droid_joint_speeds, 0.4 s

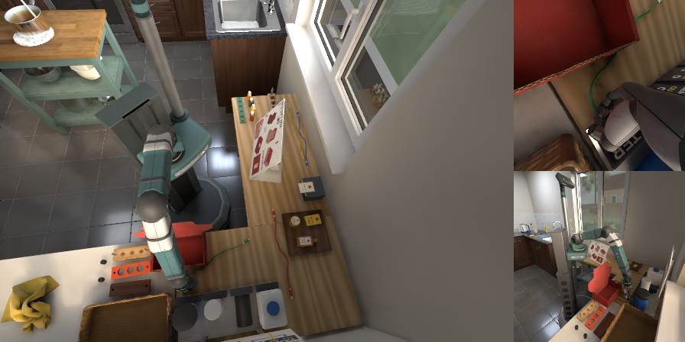R joints 41 66 86 16 -107, 464 -394 794, -12 -66 -74, 42 65 -64, 0, tips 21 38 105, 20 56 107, 6 45 63. Torso joints 736. Base. Camera 661 -209 2037, -23 38 -89, 78 62 6

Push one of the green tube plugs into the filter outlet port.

[0.00, 0.01, -0.02, 0.01, 0.00, 0.99, 0.000, 0.000, 0.000, 0.000, 0.000, 0.000, 0.000, 0.000, 0.000, 0.000, 0.000, 0.000, 0.002]
